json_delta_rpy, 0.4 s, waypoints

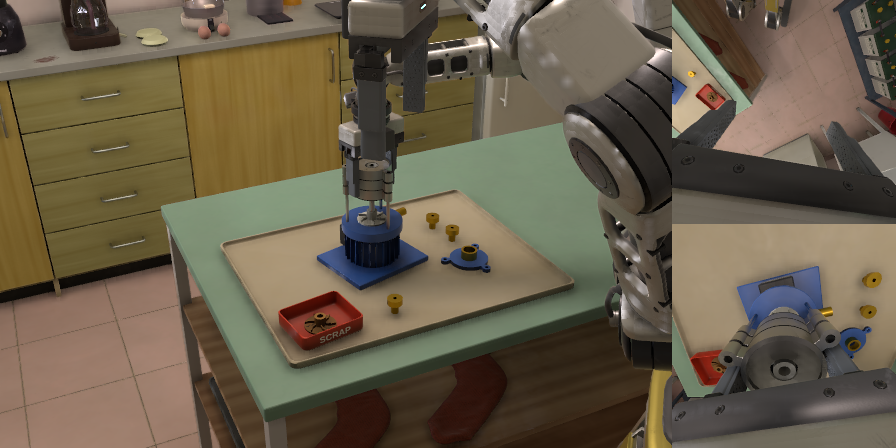R 544 -314 170, 0 0 -100, -53 -85 0, 70. L 321 244 530, 0 0 -100, 0 100 0, 110. Base. Camera 110 899 804, 34 -81 -49, -93 -37 -3

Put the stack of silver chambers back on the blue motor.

{"right": {"position": {"x": -0.1, "y": 0.4, "z": -8.8}, "rotation": {"roll": 0.0, "pitch": -0.1, "yaw": 0.0}, "grip": 0.51}, "left": {"position": {"x": -0.6, "y": 0.4, "z": 0.1}}, "base": {"forward": 0.1, "left": -0.1, "turn_left": 0.0}}
